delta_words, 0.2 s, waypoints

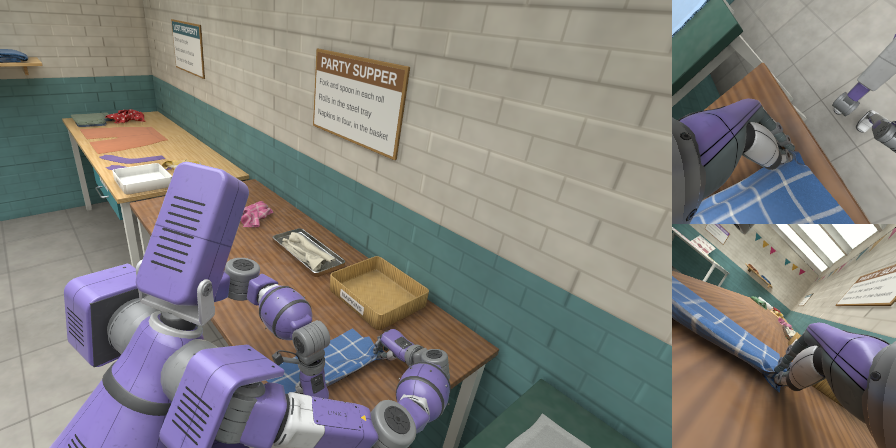R 197 910 921, -27 85 46, -51 -53 67, 0, tips 16 40 125, 22 53 126, 4 49 126, -13 47 122. L -29 911 732, -32 85 42, -52 -53 67, 0, tips 14 -38 124, 23 -48 125, 4 -49 125, -13 -49 122. Base. Camera 937, 3 46 89, 100 -7 0

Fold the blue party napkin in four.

R right 0t502523490i498486494m501493496 L right 1 near 1 tipaway 0 open 28t501514500i498480500m500482500r500480500 B500500500
